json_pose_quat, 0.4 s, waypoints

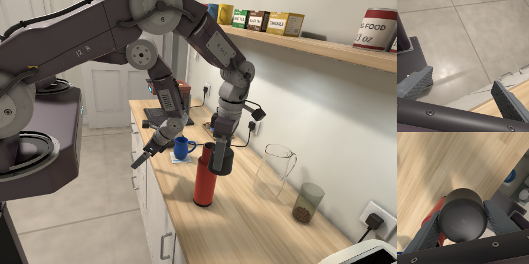R 530 -124 270, 1 0 -100, -69 -73 -1, 72. L 346 195 93, -42 42 -80, 57 81 13, 104. Camera 214 -605 647, 38 80 -46, 92 -38 11
{"right": {"position": [0.530, -0.124, 0.270], "rotation": [0.003, -0.929, 0.370, -0.003], "gripper": 0.072}, "left": {"position": [0.346, 0.195, 0.093], "rotation": [0.277, -0.266, -0.911, -0.150], "gripper": 0.104}}

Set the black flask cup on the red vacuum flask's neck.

{"right": {"position": [0.518, -0.076, 0.317], "rotation": [0.002, -0.988, 0.152, 0.001], "gripper": 0.050}, "left": {"position": [0.347, 0.169, 0.092], "rotation": [0.286, -0.061, -0.956, -0.035]}}
